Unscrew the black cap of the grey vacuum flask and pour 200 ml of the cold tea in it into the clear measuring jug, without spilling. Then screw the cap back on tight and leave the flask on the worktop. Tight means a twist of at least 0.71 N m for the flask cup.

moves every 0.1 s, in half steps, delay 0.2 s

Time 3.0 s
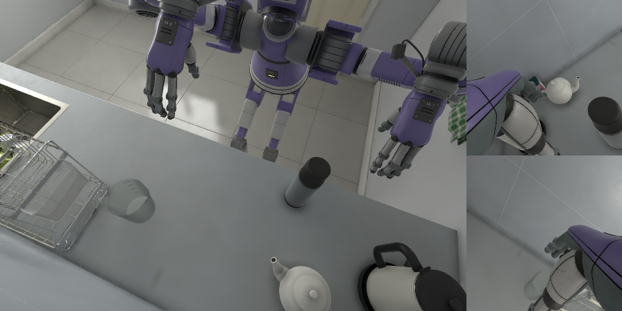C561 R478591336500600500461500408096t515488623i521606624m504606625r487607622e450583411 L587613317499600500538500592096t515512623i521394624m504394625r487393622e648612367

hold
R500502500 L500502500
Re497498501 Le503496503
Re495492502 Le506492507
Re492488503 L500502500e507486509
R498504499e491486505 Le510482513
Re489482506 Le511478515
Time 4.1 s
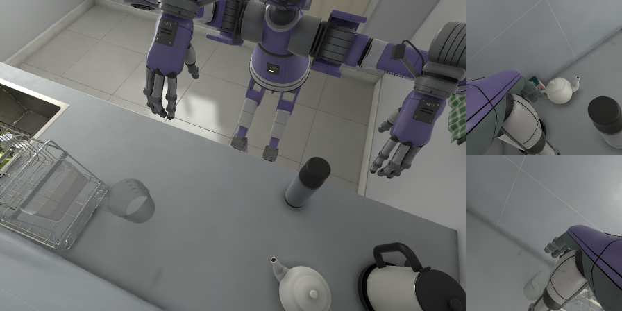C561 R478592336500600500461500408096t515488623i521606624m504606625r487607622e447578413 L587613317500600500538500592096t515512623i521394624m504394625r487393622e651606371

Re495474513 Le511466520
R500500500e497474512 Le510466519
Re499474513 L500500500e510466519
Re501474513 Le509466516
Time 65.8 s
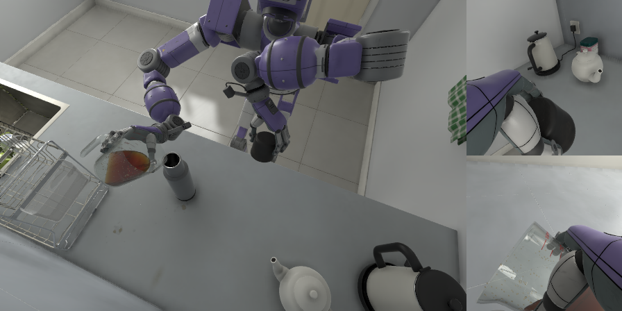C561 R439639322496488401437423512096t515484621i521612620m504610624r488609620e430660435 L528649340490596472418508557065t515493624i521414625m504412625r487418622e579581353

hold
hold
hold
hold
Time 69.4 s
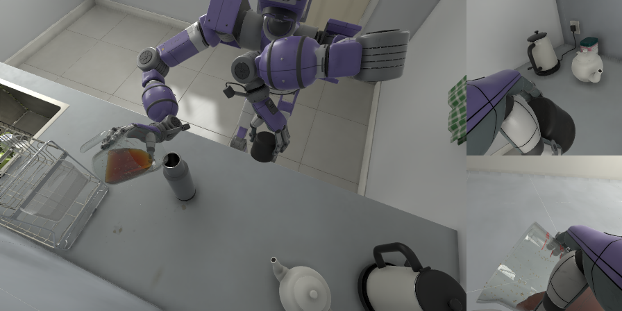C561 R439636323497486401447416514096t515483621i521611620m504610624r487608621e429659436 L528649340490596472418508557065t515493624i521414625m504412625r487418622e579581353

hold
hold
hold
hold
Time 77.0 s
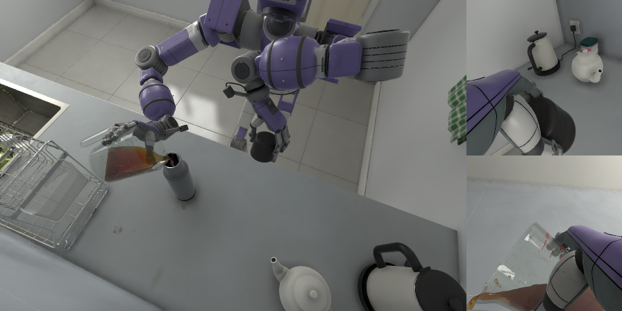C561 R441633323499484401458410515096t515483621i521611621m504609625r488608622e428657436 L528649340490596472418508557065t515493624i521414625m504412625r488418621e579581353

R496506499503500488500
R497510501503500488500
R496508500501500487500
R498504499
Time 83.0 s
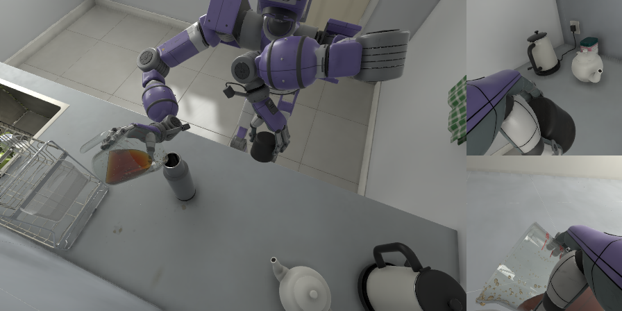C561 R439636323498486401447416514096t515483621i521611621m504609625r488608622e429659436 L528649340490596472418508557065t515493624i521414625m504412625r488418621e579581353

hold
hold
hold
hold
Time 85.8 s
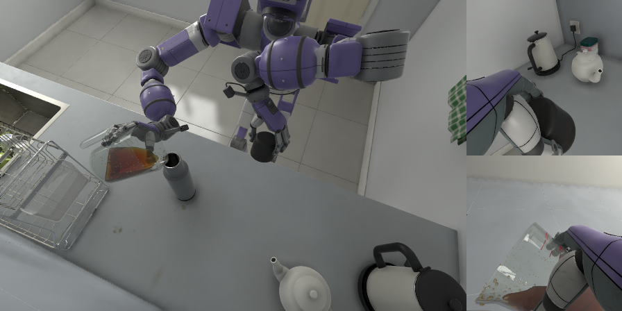C561 R440634323499484401457411515096t515483621i521611621m504609625r488608621e429658436 L528649340490596472418508557065t515493624i521414625m504412625r488418621e579581353

hold
hold
hold
hold
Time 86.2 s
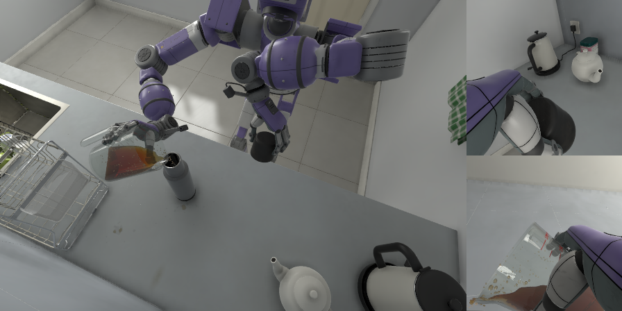C561 R441633323500484401459410515096t516483621i521611621m504609625r488608621e428657436 L528649340490596472418508557065t515493624i521414625m504412625r488418621e579581353

hold
hold
R500500500501500498500
R498504499500500494500
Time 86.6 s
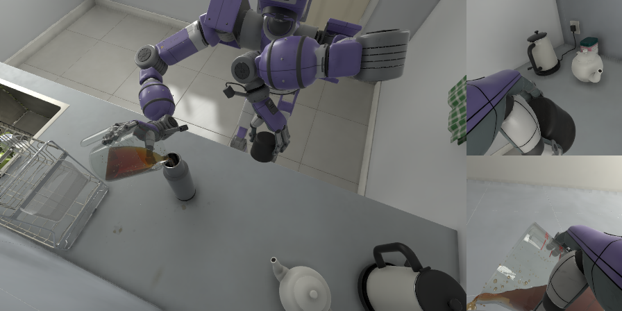C561 R441633323500484401459410515096t516483621i521611621m504609625r488608621e428657436 L528649340490596472418508557065t515493624i521414625m504412625r488418621e579581353

R496508499500500489500
R496510500501500487500
R496508500501500487500
R497506501503500488500
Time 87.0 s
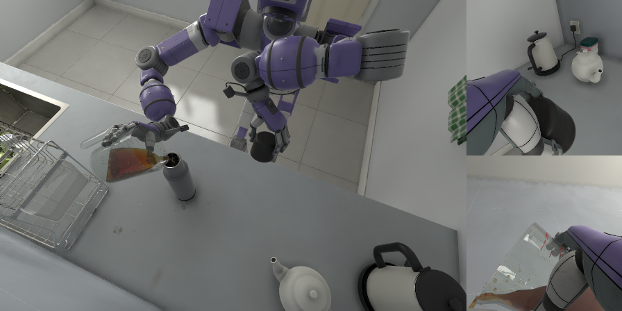C561 R440635323499484401453413514096t515483621i521611621m504609625r488608621e429658436 L528649340490596472418508557065t515493624i521414625m504412625r488418621e579581353

R498504499501500492500
R498502499501500496500
R500500500501500498500
hold
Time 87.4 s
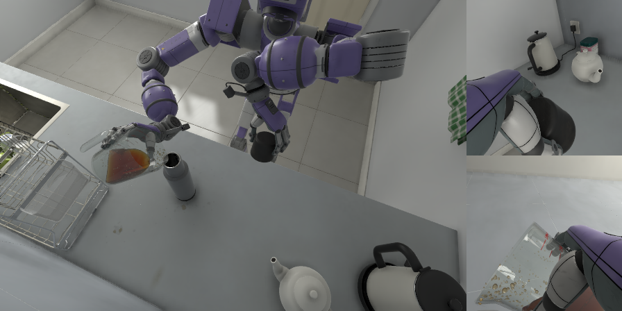C561 R439636323498485401448416514096t515483621i521611621m504609625r488608621e429659436 L528649340490596472418508557065t515493624i521414625m504412625r488418621e579581353

hold
hold
hold
hold
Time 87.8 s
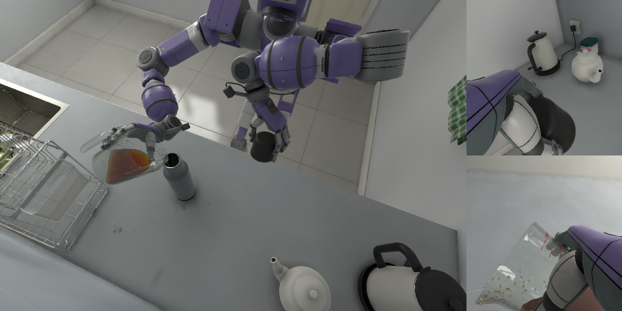C561 R439636323498486401447416513096t515483621i521611621m504609625r488608621e429659436 L528649340490596472418508557065t515493624i521414625m504412625r488418621e579581353

hold
hold
hold
hold
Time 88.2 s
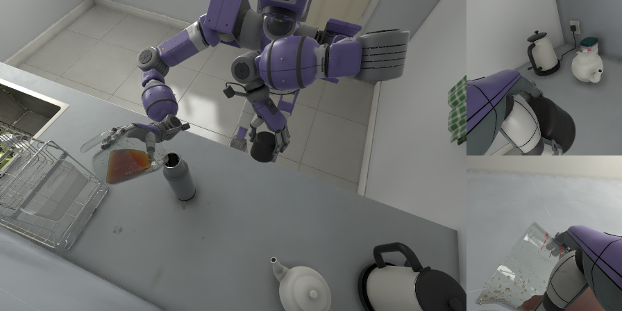C561 R439636323498486401447416513096t515483621i521611621m504609625r488608621e429659436 L528649340490596472418508557065t515493624i521414625m504412625r488418621e579581353

hold
hold
hold
R496500499500500496500
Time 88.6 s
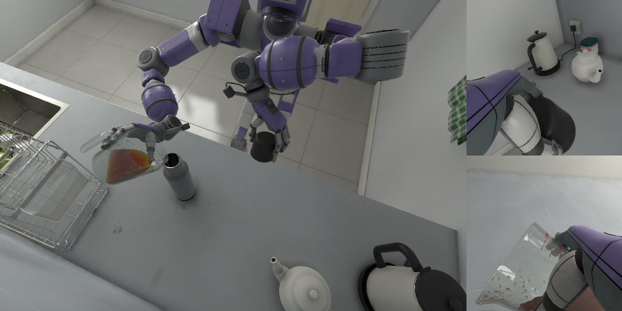C561 R439636323498486401447416513096t515483621i521611621m504609625r488608621e429659436 L528649340490596472418508557065t515493624i521414625m504412625r488418621e579581353

R492502499502500490500
R488504497502500484500
R484504498504500480500
R481508494503500477500
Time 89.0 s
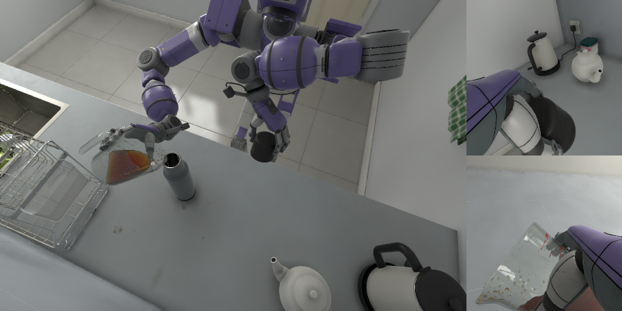C561 R438637322497487401442420512096t515483621i521611621m504609625r488608621e429659436 L528649340490596472418508557065t515493624i521414625m504412625r488418621e579581353

R479514494503500475500
R475522492503500471500
R473524491504500469500
R474530490505500467500
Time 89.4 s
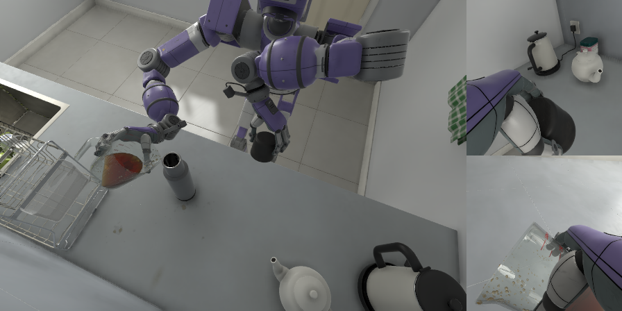C561 R433640321495490401428431510096t515483621i521611621m504609625r488608621e430660435 L528649340490596472418508557065t515493624i521414625m504412625r488418621e579581353

R477532487504500469500e504504491
R480536485506500468500
R483540484506500468500
R484544485505500467500
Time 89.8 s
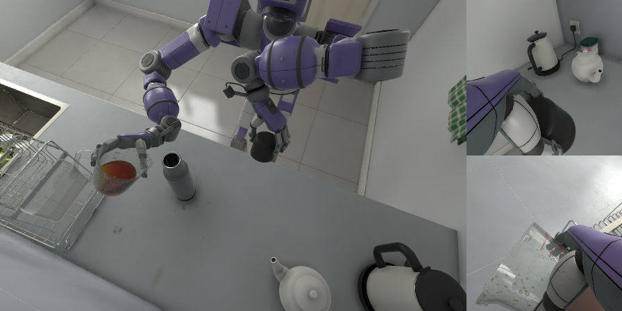C561 R428647318493495400414450508096t515483621i521611621m504609625r488608621e431661434 L528649340490596472418508557065t515493624i521414625m504412625r488418621e579581353

R487550484504500469500
R489554480504500469500
R493560480506500468500
R497566480506500468500t497525504i499475506m501484502r500489503e515514484
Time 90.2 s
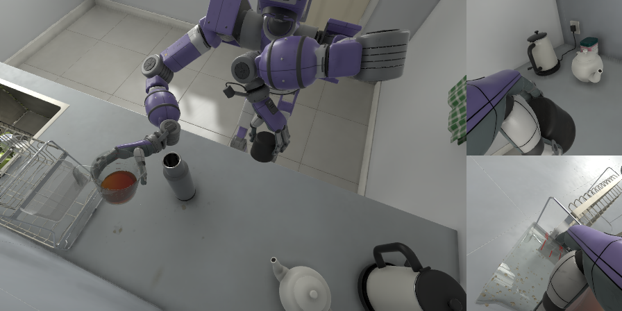C561 R425657315493500400405470506096t515483621i521611621m504609625r488608621e433665431 L528649340490596472418508557065t515493624i521414625m504412625r488418621e579581353

R499574480506498470500e517516483
R501572481503498475500e519520484
R502572486504500480500e520522487
R504564489504500484500e518520488
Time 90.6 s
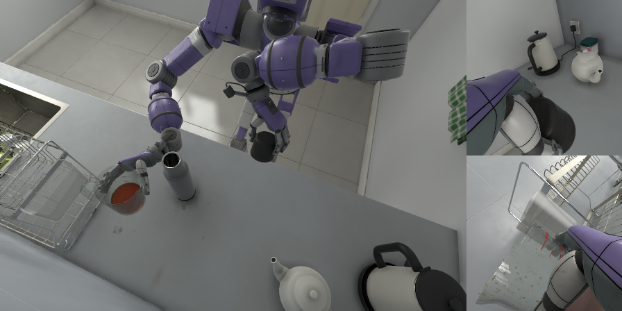C561 R425672311495505400401491505096t515482621i521611621m504609625r487608622e437669428 L528649340490596472418508557065t515493624i521414625m504412625r488418621e579581353

R505556493502500490500e516518491
R503546497500500494500
R501536498
R500526500501500498500
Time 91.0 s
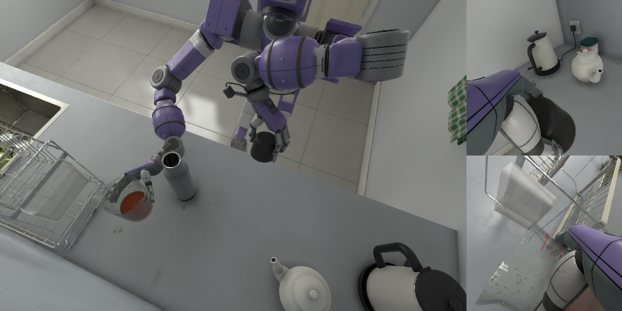C561 R426684309495506400400499505096t515482621i521611621m504609625r487607622e441673426 L528649340490596472418508557065t515493624i521414625m504412625r488418621e579581353

R500520500
hold
hold
hold
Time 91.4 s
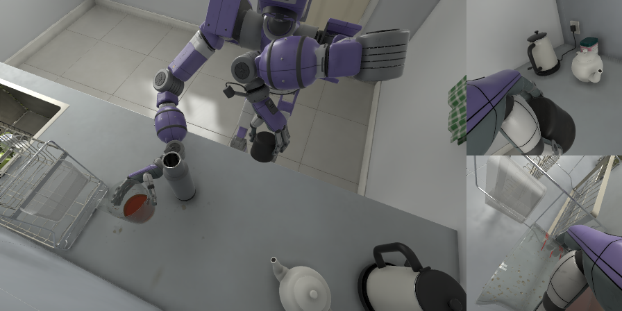C561 R426689309496507400400500504096t515482621i521611621m504609625r487607622e442674426 L528649340490596472418508557065t515493624i521414625m504412625r488418621e579581353

hold
R500502500t498521504i500481505m501487502r501491502
Rt499508502i500493502m500495501r500497501
Rt500499500i500501500m500501500r500501500
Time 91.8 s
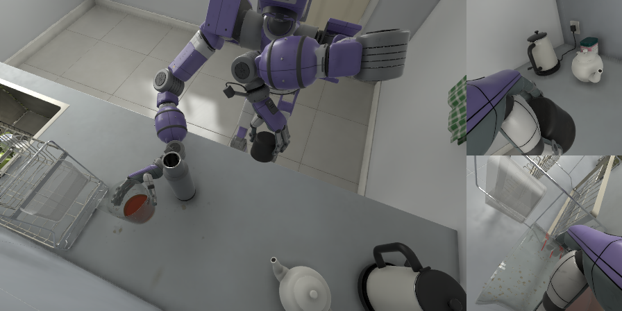C561 R426689309495507400400500505096t515482621i521611621m504609625r488607622e442674426 L528649340490596472418508557065t515493624i521414625m504412625r488418621e579581353

Rt499499499i500501499m500501499r500501499
Rt499499499i500501499m500501499r500501499
Rt500499499i500501499m500502499r500502499
Rt500496497i500505497m500506496r500506497
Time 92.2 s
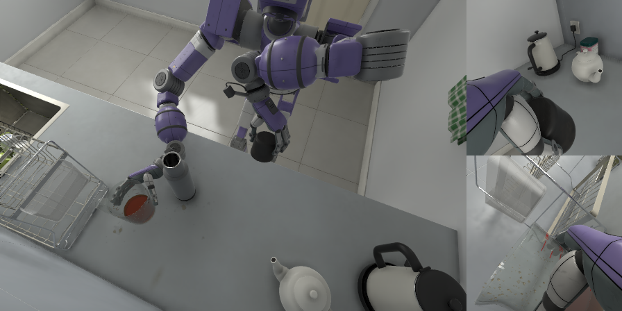C561 R426689309496507400400500504096t515479619i521613620m504611624r488609621e442674426 L528649340490596472418508557065t515493624i521414625m504412625r488418621e579581353

Rt500492494i500511493m500511492r500509493
Rt499492494m500510492r500509493 Lt507438477i498538491m502521496r502509499
Rt498496497i500504497r500508494
R499500502t500500499i500499500m500502498
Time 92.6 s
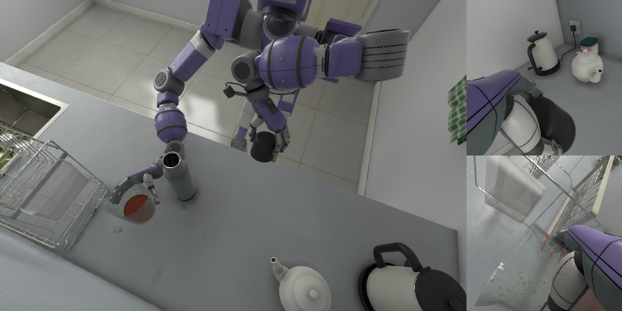C561 R426689309495507400400500505096t515472614i521623614m504621617r488618615e442674426 L528649340490596472418508557065t516493624i521414625m504412625r488418621e579581353

R500500515t501501500
R503498531
R503498551
R502496564
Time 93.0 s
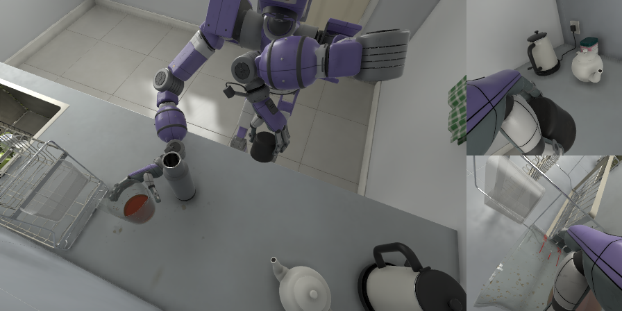C561 R426689312495507400400500505096t514472614i521622613m504623615r488622612e441674429 L528649340490596472418508557065t517493624i520414625m504412625r488418621e579581353

R503494568e472486558
R502492565
R502492553
R503494542 Lt504438477
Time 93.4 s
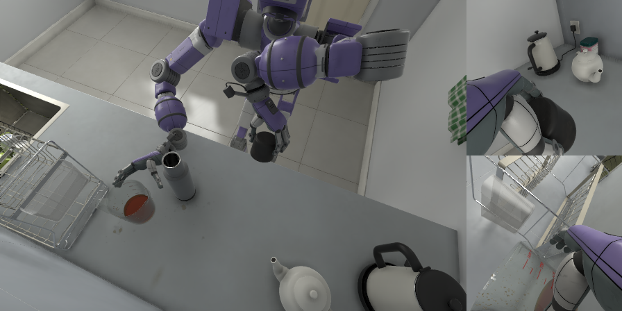C561 R426688325495507400400500505096t514472614i521622613m504623615r488623611e436672440 L528649340490596472418508557065t517493624i520414625m504412625r488418621e579581353

R501496524
hold
R500498500
hold
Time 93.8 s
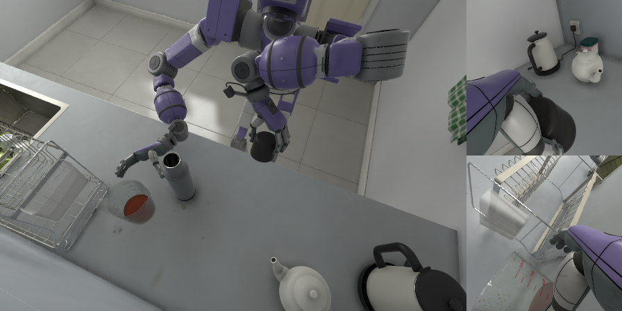C561 R427687331495507400400500505096t514472614i521622613m504623615r488623611e434671445 L528649340490596472418508557065t516493624i520414625m504412625r488418621e579581353

hold
hold
hold
hold
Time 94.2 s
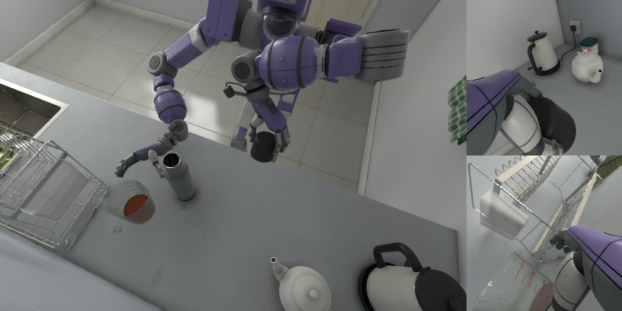C561 R427687331495507400400500505096t514472614i521622613m504623615r488623611e434671445 L528649340490596472418508557065t516493624i520414625m504412625r488418621e579581353

hold
hold
hold
hold
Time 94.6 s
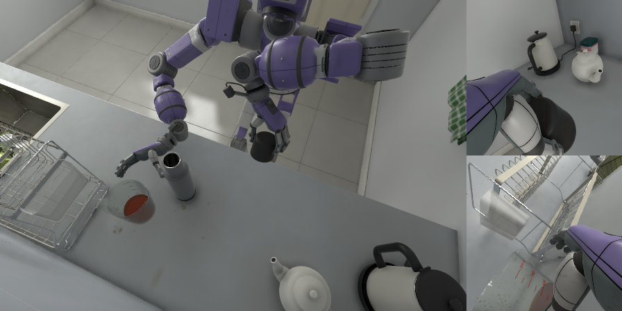C561 R427687331495507400400500505096t514472614i521622613m504623615r488623611e434671445 L528649340490596472418508557065t516493624i520414625m504412625r488418621e579581353

Lt503438477r502509499
hold
hold
hold
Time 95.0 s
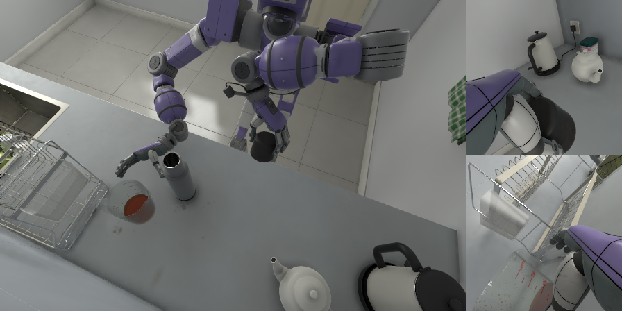C561 R427687331495507400400500505096t514472614i521622613m504623615r488623611e434671445 L528649340490596472418508557065t515493624i520414625m504412625r488418621e579581353

hold
hold
hold
hold
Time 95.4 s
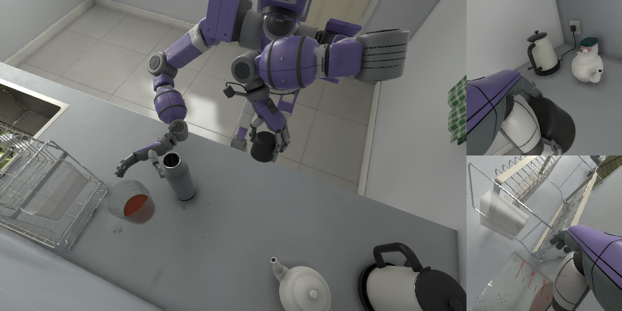C561 R427687331495507400400500505096t514472614i521622613m504623615r488623611e434671445 L528649340490596472418508557065t515493624i520414625m505412625r488418621e579581353

hold
hold
hold
hold
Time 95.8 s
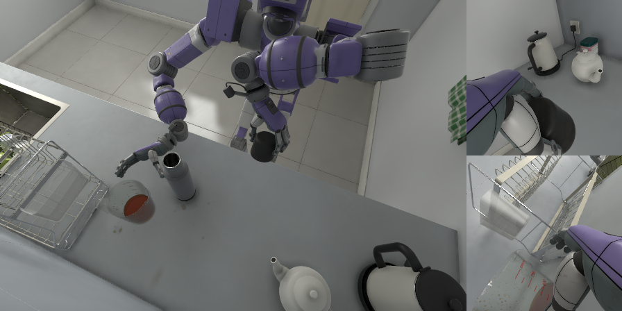C561 R427687331495507400400500505096t514472614i521622613m504623615r488623611e434671445 L528649340490596472418508557065t515493624i520414625m505412625r488418621e579581353

hold
hold
hold
hold
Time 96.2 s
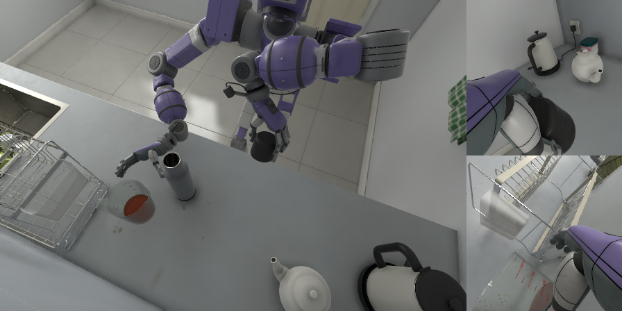C561 R427687331495507400400500505096t514472614i521622613m504623615r488623611e434671445 L528649340490596472418508557065t515493624i520414625m505412625r488418621e579581353

hold
hold
hold
hold
